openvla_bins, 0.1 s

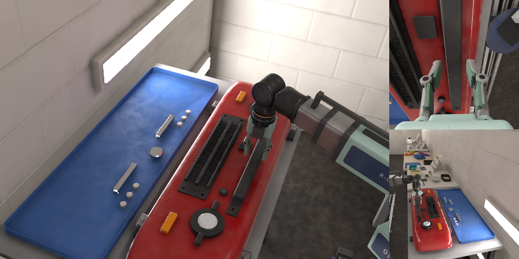R 184 68 1329, -6 77 64, 92 28 -26, 44. Base. Camera 1006, 6 -77 -64

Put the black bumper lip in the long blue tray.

128 133 132 128 128 128 116 128 128 128
